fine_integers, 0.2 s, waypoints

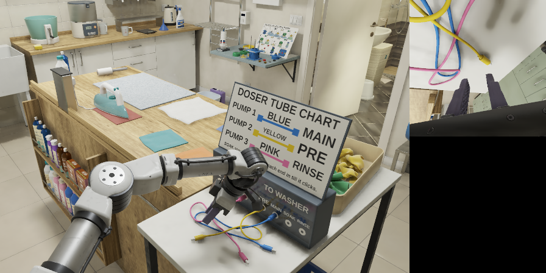R 691 386 78, -44 27 -86, -53 -85 1, 30. Camera 411 -353 736, 30 84 -45, 94 -34 0
69055,38562,7785,-27887,8020,7741,2953

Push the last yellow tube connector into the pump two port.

67344,38396,7011,-29416,4037,8146,2953
